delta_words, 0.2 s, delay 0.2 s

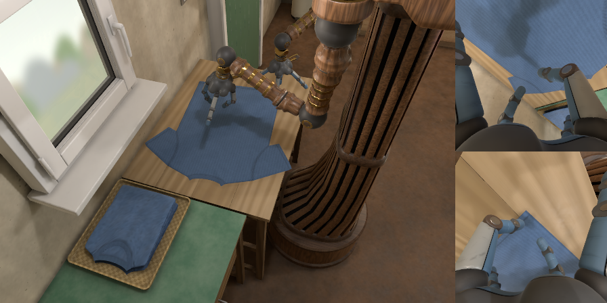R 211 1286 1515, 0 100 0, -26 0 -97, 45, tips 0 -32 179, 146 0 157, 0 32 179, -146 0 157. L -111 1110 1209, -20 97 12, 94 22 -27, 44, tips 0 32 179, 146 0 157, 0 -32 179, -146 0 158. Base. Camera 2135, -4 77 63, 100 6 0

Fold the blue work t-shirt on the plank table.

R right 0t500500500i501500499m500500500r500500501 L left 6 down 32 away 3 tipnear 2 cw 12 tipleft 3 open 1t500500500i500500500m500499501r500500500
